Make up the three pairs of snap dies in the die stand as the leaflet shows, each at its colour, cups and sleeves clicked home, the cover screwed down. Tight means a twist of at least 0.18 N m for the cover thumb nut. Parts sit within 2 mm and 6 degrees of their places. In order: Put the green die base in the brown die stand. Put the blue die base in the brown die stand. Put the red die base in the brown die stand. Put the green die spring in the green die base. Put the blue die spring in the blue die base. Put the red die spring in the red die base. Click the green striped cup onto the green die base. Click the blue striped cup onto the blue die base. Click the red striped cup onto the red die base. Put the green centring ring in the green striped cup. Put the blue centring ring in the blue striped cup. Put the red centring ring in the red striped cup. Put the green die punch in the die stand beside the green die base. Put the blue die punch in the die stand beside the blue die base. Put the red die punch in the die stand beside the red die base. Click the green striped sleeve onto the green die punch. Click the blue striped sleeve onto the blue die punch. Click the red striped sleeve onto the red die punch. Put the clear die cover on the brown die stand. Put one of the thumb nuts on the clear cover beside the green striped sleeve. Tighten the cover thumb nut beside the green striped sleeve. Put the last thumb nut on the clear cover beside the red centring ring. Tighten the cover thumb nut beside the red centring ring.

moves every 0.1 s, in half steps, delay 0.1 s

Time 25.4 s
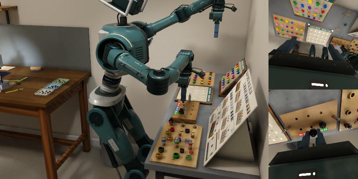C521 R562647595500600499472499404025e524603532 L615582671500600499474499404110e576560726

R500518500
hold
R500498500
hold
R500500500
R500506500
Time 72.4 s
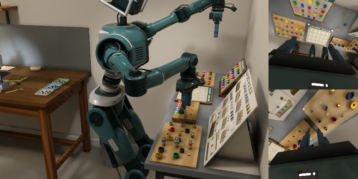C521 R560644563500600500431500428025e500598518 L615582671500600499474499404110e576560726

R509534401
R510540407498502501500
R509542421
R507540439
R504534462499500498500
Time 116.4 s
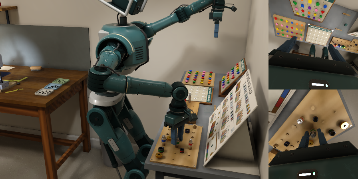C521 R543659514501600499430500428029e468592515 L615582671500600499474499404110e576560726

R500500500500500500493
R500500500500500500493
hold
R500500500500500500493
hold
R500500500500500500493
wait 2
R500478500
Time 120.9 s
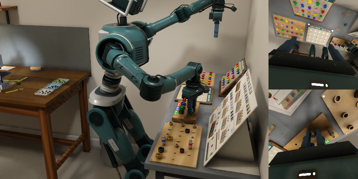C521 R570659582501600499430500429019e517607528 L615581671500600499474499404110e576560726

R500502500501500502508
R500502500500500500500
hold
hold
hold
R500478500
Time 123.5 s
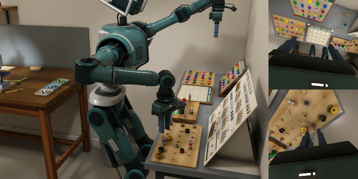C521 R530650518500600500431500428027e455585517 L615581671500600499474499404110e576560726

hold
hold
hold
R501508502
R501518502
R500526500
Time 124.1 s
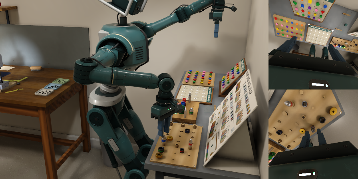C521 R530652517500600499431500428027e455585517 L615582671500600499474499404110e576560726

R500526500
R500522500
R500518500499500498500
R500512500
R500506500
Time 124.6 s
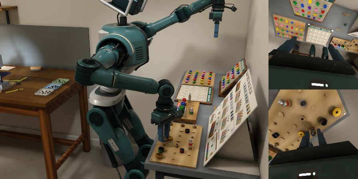C521 R530659517501600499431500428027e456586517 L615582671500600499474499404110e576560726

hold
hold
R498500501500500500493
hold
R500500500500500500493
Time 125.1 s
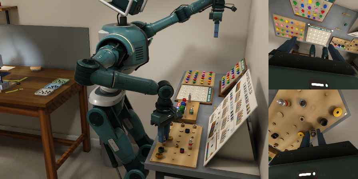C521 R530659518501600499431500428020e456586517 L615582671500600499474499404110e576560726

R500500500500500500493
R500500500500500500493
hold
R500500500500500500494
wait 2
R500480500
R501456502
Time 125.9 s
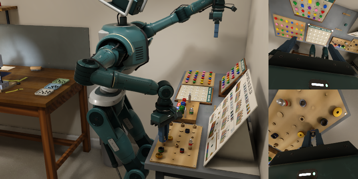C521 R530659518501600499431500428016e456586517 L615582671500600499474499404110e576560726

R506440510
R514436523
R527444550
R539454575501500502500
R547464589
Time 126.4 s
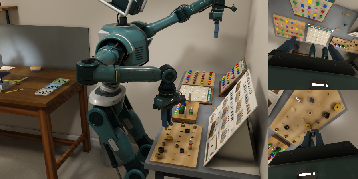C521 R534644525501600499431500428016e457586516 L615581671500600499474499404110e576560726

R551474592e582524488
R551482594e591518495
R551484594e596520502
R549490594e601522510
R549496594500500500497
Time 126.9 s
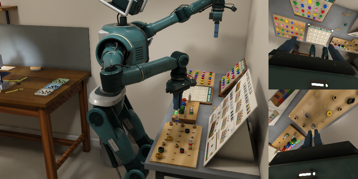C521 R548638550501600499431500428010e480592514 L615581671500600499474499404110e576560726

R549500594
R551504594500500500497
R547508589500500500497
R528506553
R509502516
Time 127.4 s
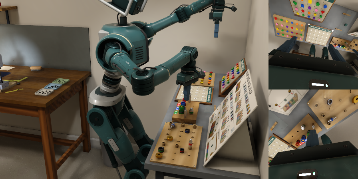C521 R562638574500600498431499428000e508598521 L615582671500600499474499404110e576560726

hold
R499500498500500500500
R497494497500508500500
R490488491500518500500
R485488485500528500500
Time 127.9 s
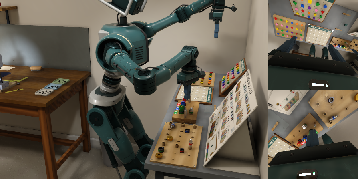C521 R562638574501600498427499431000e510598522 L615582671500600499474499404110e576560726

R483494481500536500524
R483498479500538500500
R481500480500538500500
R480502478500538500500
R480504478500538500500
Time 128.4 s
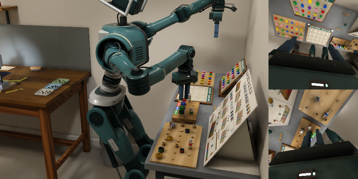C521 R557636569501600498409500459023e504597519 L615582671500600499474499404110e576560726

R481504480500538500500
R481504480500538500500
R481504480500540500500
R481506480500538500500
R481510480500538500500
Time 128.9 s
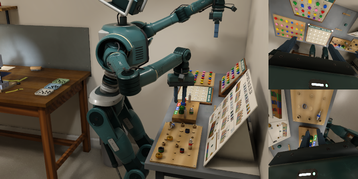C521 R552637564500600499400500491024e495596517 L615582671500600499474499404110e576560726

R481512480500538500500
R481514480500538500500
R481518480502538499500
R483526479502538499500
R483536479500538500500
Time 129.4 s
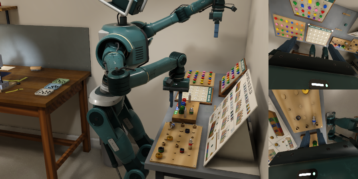C521 R547641559501600499404501527024e486596515 L615582671500600499474499404110e576560726

R487552484500528500500
R493566492500514500500
R497558497
R500540500
R500522500
